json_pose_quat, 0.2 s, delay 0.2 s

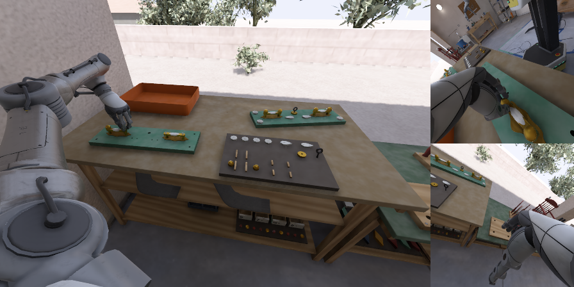R 501 -450 255, 0 0 -100, 100 0 0, 104, tips 9 -10 133, 25 112 135, 7 113 135, -11 113 131. L 483 714 65, 0 0 -100, -5 100 0, 13, tips 16 -35 134, 26 -64 135, 6 -65 135, -11 -47 60. Base. Head 29 39. Camera 128 44 482, 68 38 -63, 49 -87 0
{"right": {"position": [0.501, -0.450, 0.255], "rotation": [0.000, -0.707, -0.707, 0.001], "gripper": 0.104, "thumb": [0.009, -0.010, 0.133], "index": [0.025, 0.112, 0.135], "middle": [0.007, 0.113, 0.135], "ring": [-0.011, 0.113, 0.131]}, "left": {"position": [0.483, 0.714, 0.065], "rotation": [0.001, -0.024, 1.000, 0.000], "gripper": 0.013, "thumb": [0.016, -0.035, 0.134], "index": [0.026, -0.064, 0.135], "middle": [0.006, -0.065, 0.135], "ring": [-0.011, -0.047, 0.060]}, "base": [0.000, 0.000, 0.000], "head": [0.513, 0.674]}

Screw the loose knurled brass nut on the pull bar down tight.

{"right": {"rotation": [0.001, -0.707, -0.707, 0.000]}, "left": {"position": [0.483, 0.714, 0.067], "rotation": [-0.001, -0.133, 0.991, -0.001], "gripper": 0.015, "thumb": [0.016, -0.034, 0.134], "ring": [-0.011, -0.046, 0.061]}, "head": [0.511, 0.675]}
